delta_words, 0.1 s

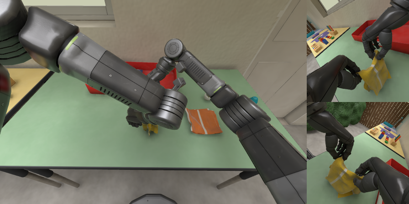R -14 392 369, 1 98 -22, -98 -3 -21, 1, tips 16 42 123, 22 57 125, 4 58 125, -12 55 121, -27 55 109. L -32 394 278, 8 98 20, 85 4 -53, 0, tips 15 -45 122, 21 -57 126, 4 -53 124, -13 -50 121, -27 -52 109. Base. Head 0 40. Camera 515, 0 73 68, 100 0 0

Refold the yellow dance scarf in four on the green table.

R left 15 down 17 near 1 tipaway 0 close 1t500508498i499492497m499498499r500499501l500500500 L left 15 down 17 near 1t501493497i500508497m500501500r500500500l500500500 B500500500
